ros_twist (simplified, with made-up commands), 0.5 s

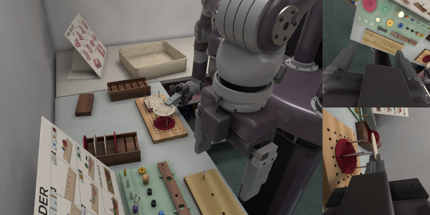R 162 -375 99, 95 32 -5, 5 0 100, 4. L 429 198 420, 0 0 -100, 0 -100 0, 94. Base. Camera 651 378 718, -42 -70 -58, -86 51 1

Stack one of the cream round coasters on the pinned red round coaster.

right_twist: {linear: {x: -0.003, y: 0.000, z: -0.007}, angular: {x: 0.00, y: -0.02, z: -0.01}}
right_gripper: {position: 0.000}
left_twist: {linear: {x: 0.000, y: -0.001, z: 0.000}, angular: {x: 0.00, y: 0.00, z: 0.00}}
left_gripper: {position: 0.094}
cmd_vel: {linear: {x: 0.000, y: 0.000}, angular: {z: 0.000}}
